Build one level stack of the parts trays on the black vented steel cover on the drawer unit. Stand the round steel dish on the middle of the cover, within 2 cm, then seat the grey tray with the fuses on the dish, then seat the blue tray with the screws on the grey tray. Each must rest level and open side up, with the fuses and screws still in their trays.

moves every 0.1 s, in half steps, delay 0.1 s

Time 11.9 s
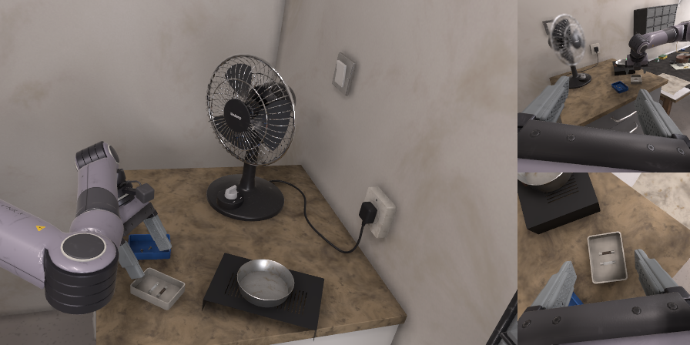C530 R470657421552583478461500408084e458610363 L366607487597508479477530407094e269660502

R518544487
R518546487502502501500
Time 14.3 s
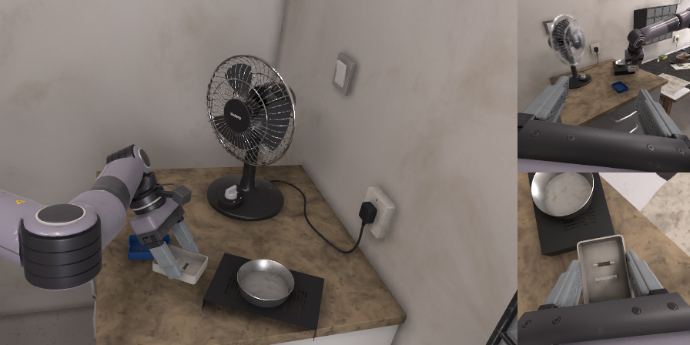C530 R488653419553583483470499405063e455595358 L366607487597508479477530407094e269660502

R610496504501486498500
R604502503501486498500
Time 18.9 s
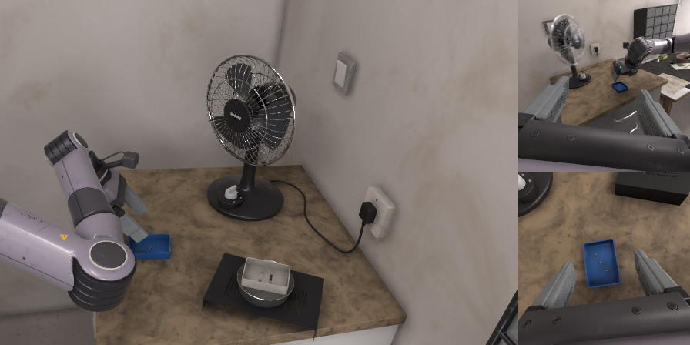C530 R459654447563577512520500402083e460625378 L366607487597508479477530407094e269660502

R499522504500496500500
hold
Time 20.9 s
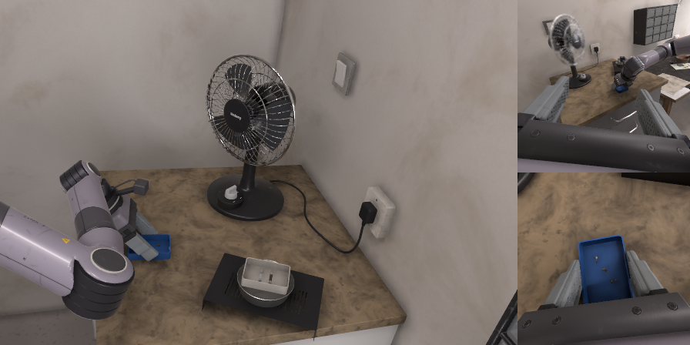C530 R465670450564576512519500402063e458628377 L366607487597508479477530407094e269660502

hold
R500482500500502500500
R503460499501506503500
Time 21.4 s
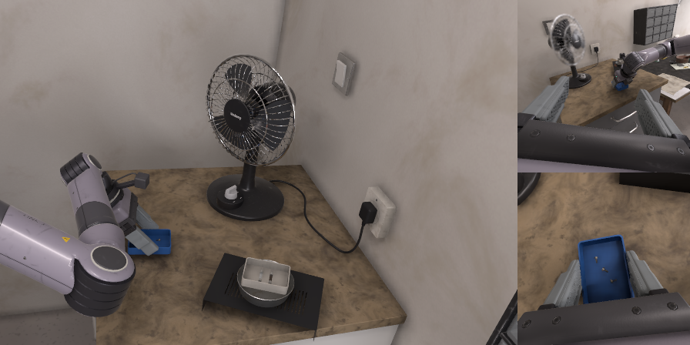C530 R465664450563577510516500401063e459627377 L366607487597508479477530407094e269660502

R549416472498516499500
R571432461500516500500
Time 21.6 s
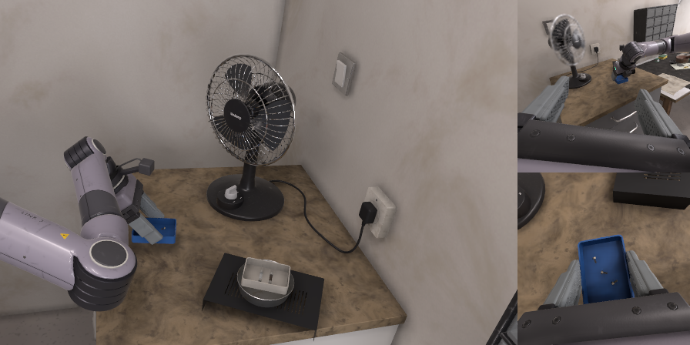C530 R469655448564577507511500401063e460624377 L366607487597508479477530407094e269660502

R588456450500516500500
R595478447500516500500
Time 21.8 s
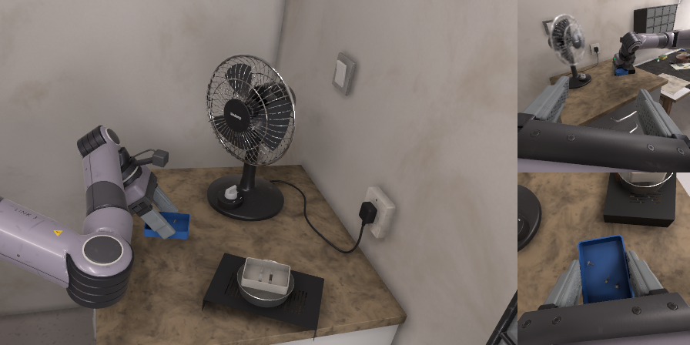C530 R477648443564577503505500400063e460619374 L366607487597508479477530407094e269660502

R599492444501514498500
R599496444501514498500
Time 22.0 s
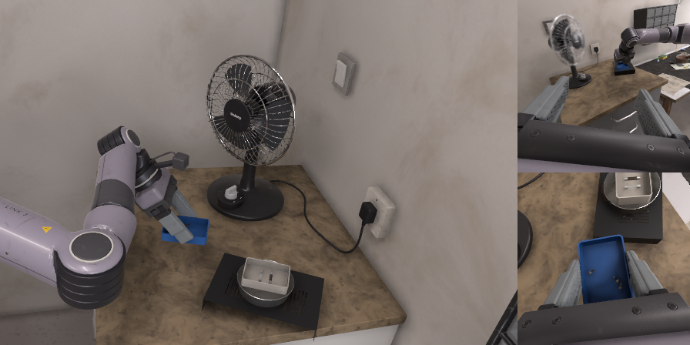C530 R488647438564577499499500400063e459613368 L366607487597508479477530407094e269660502

R596498445501512498500
R593500448500512500500
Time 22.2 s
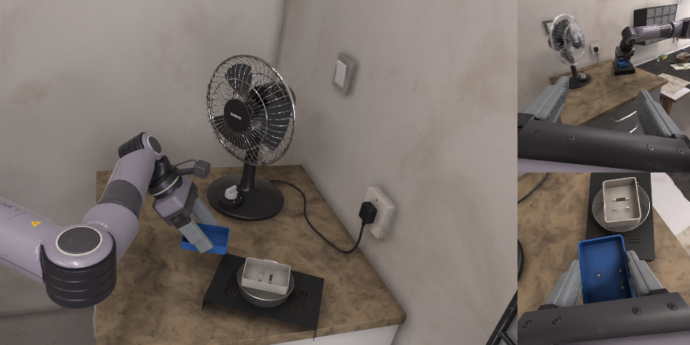C530 R498647432564577496494500400063e458607363 L366607487597508479477530407094e269660502

R580502453500510500500
R566506463499508497500
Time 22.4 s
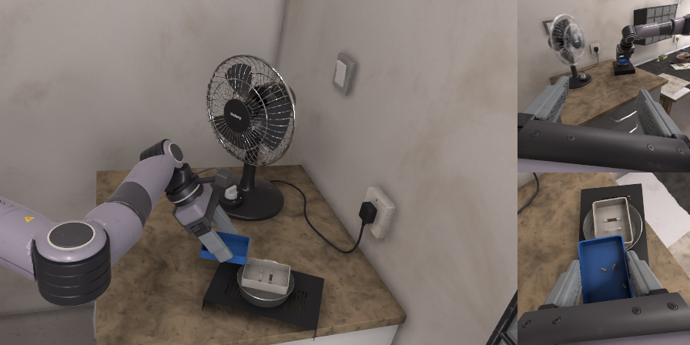C530 R508647427563577493489500401063e457604360 L366607487597508479477530407094e269660502

R546506475499506497500
R528506483500504500500
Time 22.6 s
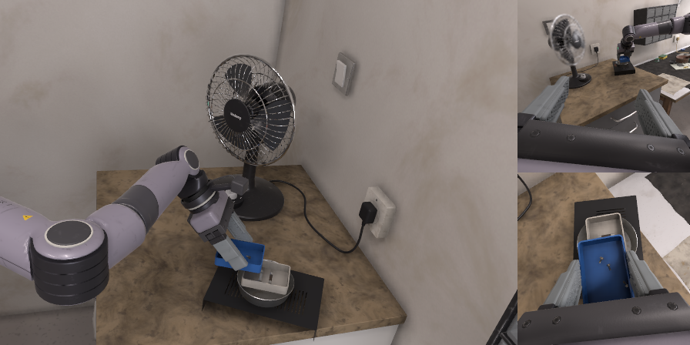C530 R515648423564577491487500401063e456603359 L366607487597508479477530407094e269660502

R514502492500502500500
R503500497
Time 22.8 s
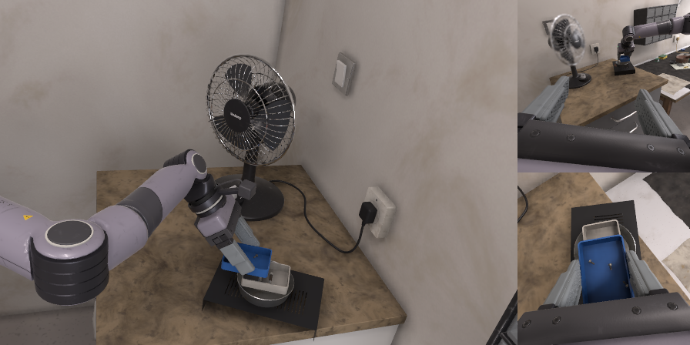C530 R517648422563577491486500401063e456603359 L366607487597508479477530407094e269660502

hold
hold
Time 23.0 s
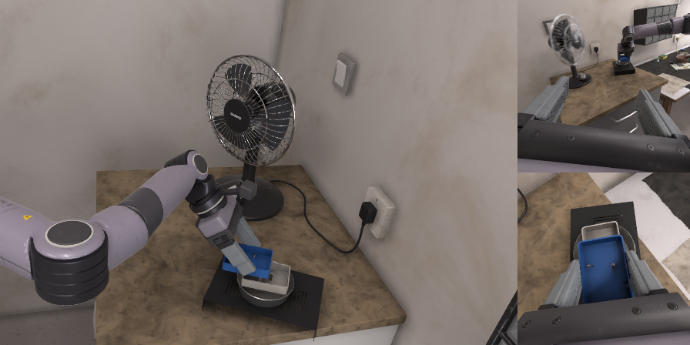C530 R517648422564577490485500401063e456603359 L366607487597508479477530407094e269660502

R513502499
R529504496
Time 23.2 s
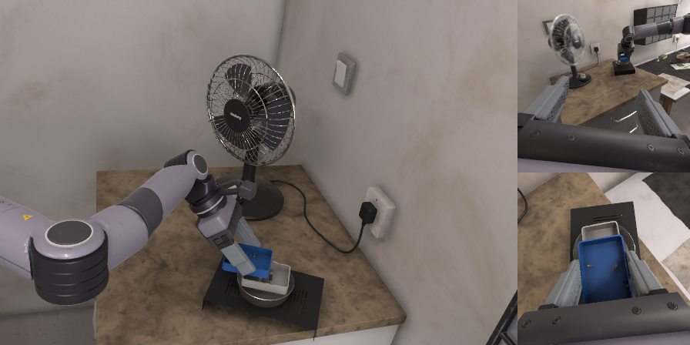C530 R517648422564577490485500401063e456603359 L366607487597508479477530407094e269660502

R541504494
R541504494
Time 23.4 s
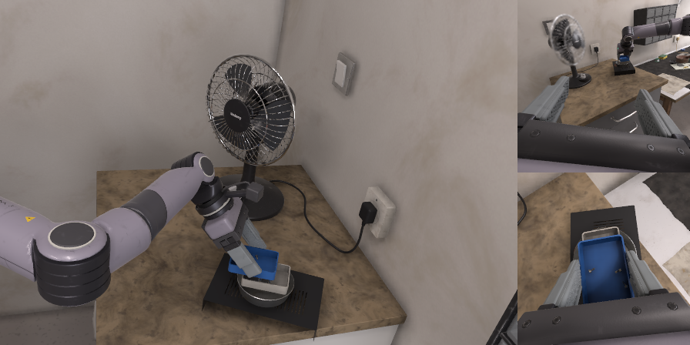C530 R521649421563577490485500401063e457604360 L366607487597508479477530407094e269660502

R530508494
R518514498
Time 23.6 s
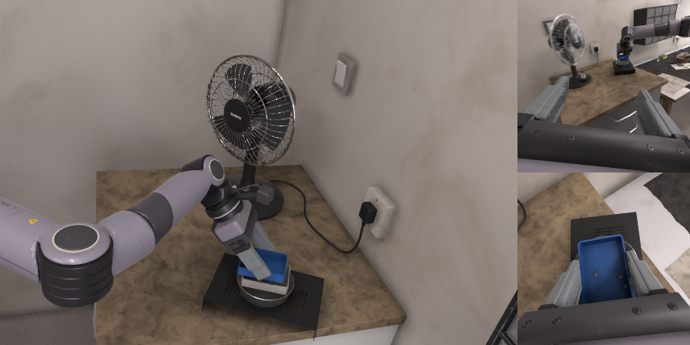C530 R525649421563577490485500401063e457606361 L366607487597508479477530407094e269660502

R507512498
R503508499
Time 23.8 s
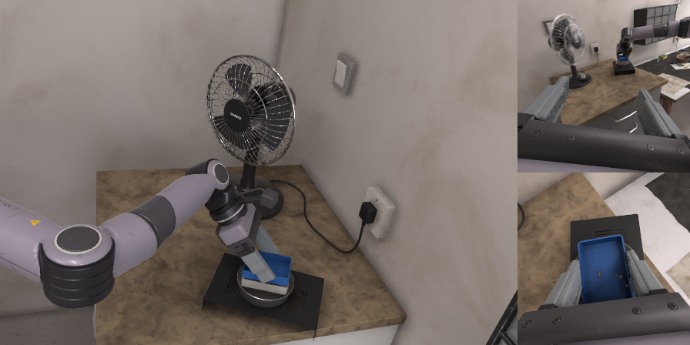C530 R527651420563577490485500401063e457607362 L366607487597508479477530407094e269660502

R500504500
hold
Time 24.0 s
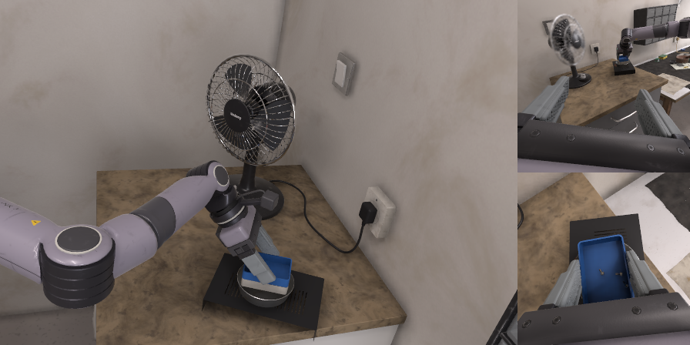C530 R527651420564577490485500401063e457607362 L366607487597508479477530407094e269660502

hold
R500502500500500500521
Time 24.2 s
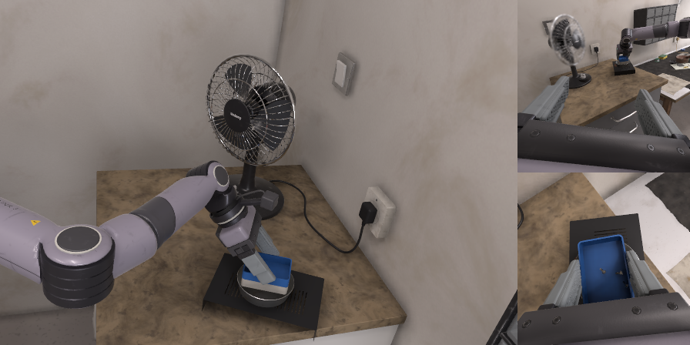C530 R527651420563577491485500401063e457607362 L366607487597508479477530407094e269660502

hold
hold
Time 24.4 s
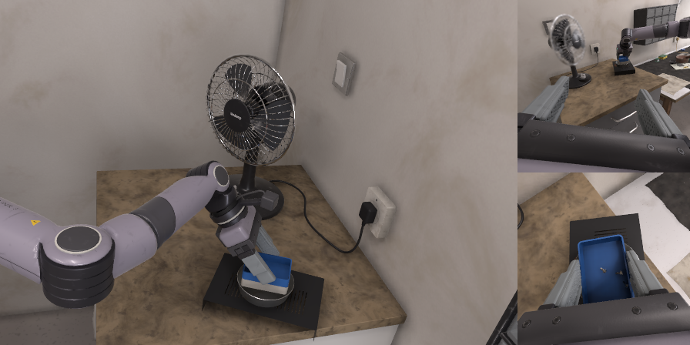C530 R527651420563577491485500401063e457607362 L366607487597508479477530407094e269660502

hold
hold
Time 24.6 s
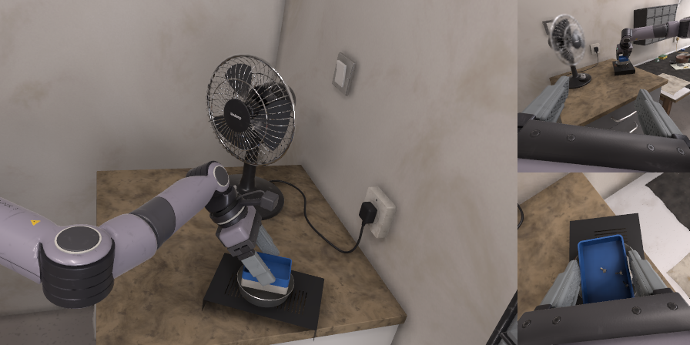C530 R527652420563577491485500401082e457607362 L366607487597508479477530407094e269660502

hold
R496492500
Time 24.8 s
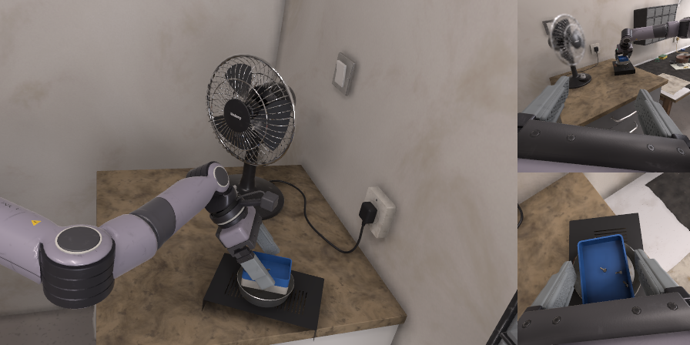C530 R527652420563577491485500401084e457607362 L366607487597508479477530407094e269660502

R489482502
R476464506500502500510
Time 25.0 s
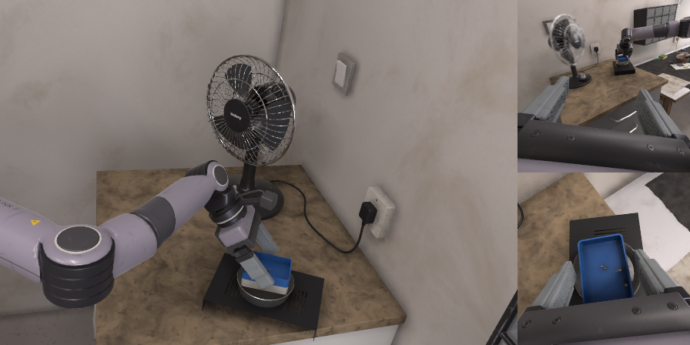C530 R526651420563577491485500401084e457607362 L366607487597508479477530407094e269660502

R463446507
R447438510
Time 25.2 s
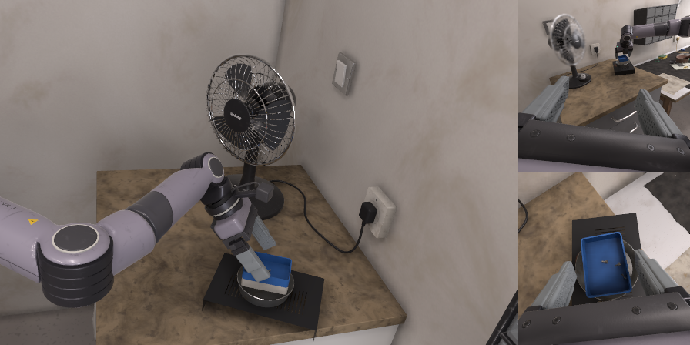C530 R523646421563577490485500401084e457606361 L366607487597508479477530407094e269660502

R436444512
R436456512
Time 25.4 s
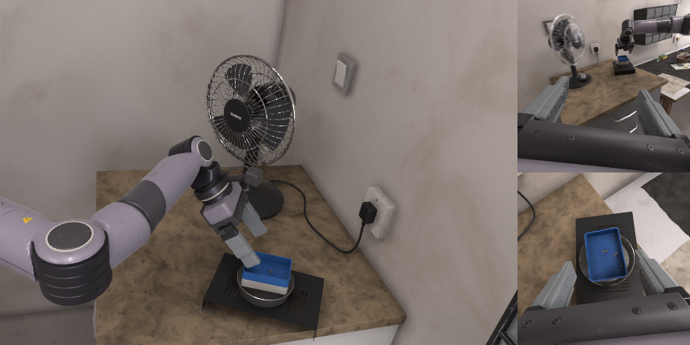C530 R517639422564576490485500401087e457604360 L366607487597508479477530407094e269660502

R443464510
R457474507
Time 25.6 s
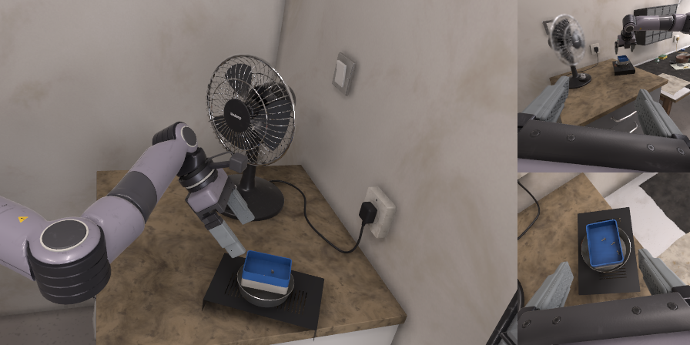C530 R510635423564576490485500401094e456602359 L366607487597508479477530407094e269660502

R470484506
R483492504
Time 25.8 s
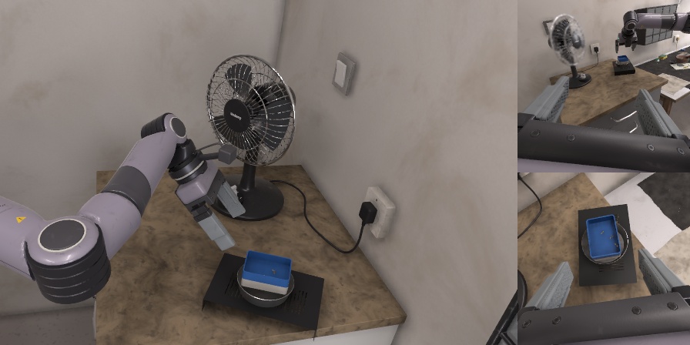C530 R506632424564576490485500401094e456602359 L366607487597508479477530407094e269660502

hold
hold
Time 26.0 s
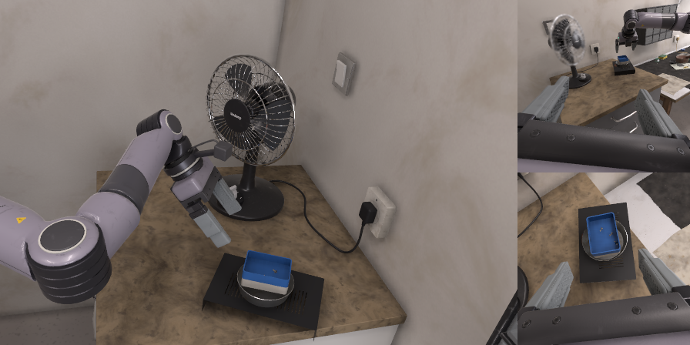C530 R505632424564576490484500401094e456602359 L366607487597508479477530407094e269660502

R500500500
hold
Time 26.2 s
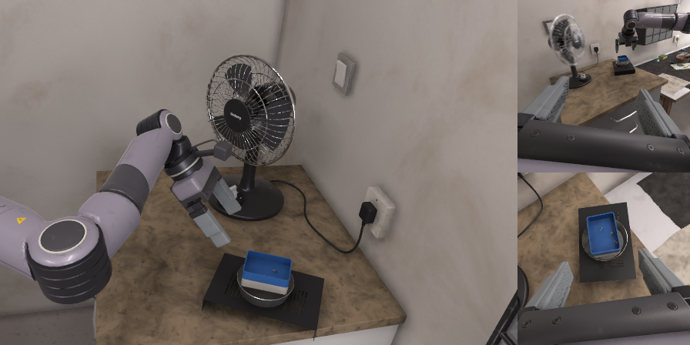C530 R505632424564577490484500401094e456602359 L366607487597508479477530407094e269660502

hold
hold
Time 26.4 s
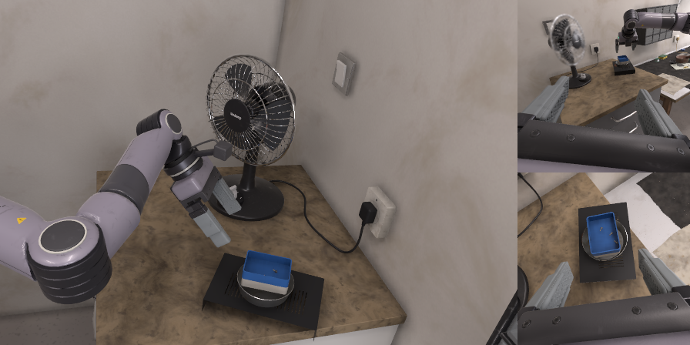C530 R505632424564577490484500401094e456602359 L366607487597508479477530407094e269660502

hold
hold
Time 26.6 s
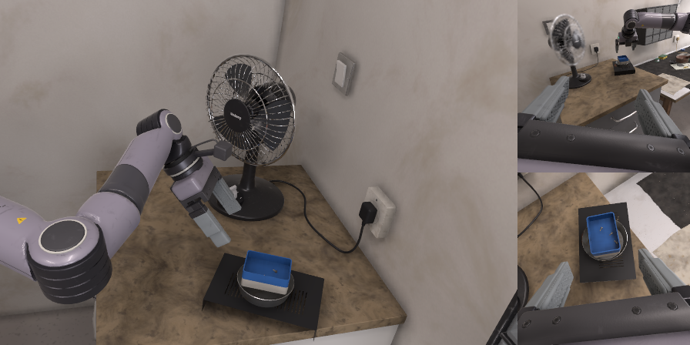C530 R505632424564577490484500401094e456602359 L366607487597508479477530407094e269660502

hold
hold
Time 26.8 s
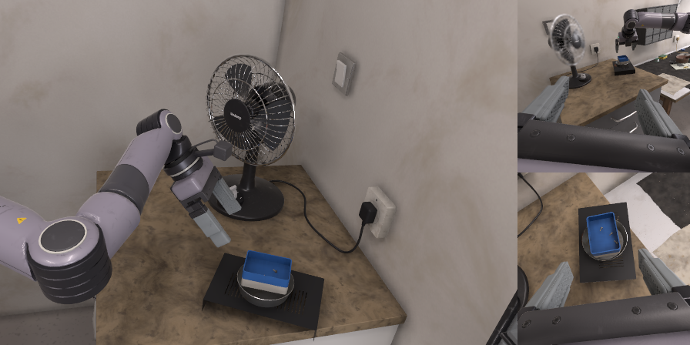C530 R505632424564577490484500401094e456602359 L366607487597508479477530407094e269660502

hold
hold
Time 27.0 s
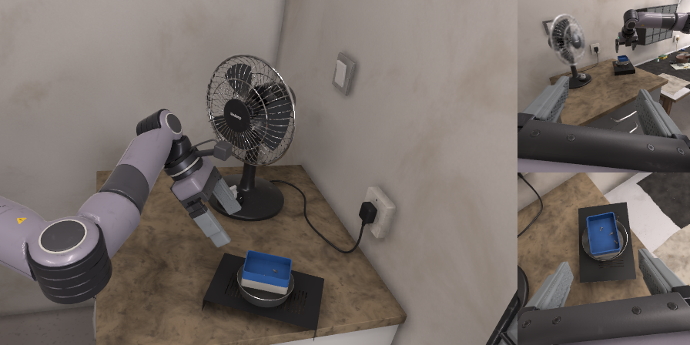C530 R505632424564577490484500401094e456602359 L366607487597508479477530407094e269660502

hold
hold
